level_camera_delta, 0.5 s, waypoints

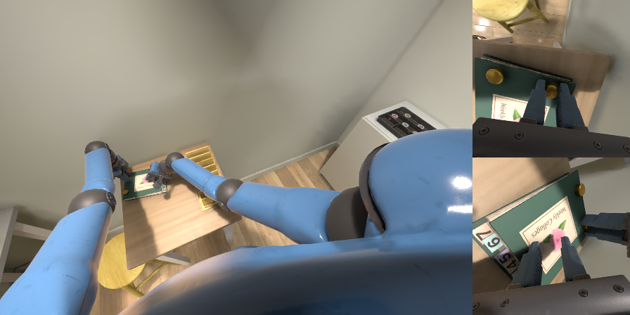R -412 771 395, -71 70 0, -70 -71 -1, 30. L -543 780 406, 0 100 0, -33 0 94, 20. Base. Camera 1620, 0 83 56, 100 0 0

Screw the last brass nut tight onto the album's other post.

R502511498499500498501 L499501501500613500480 B500500500
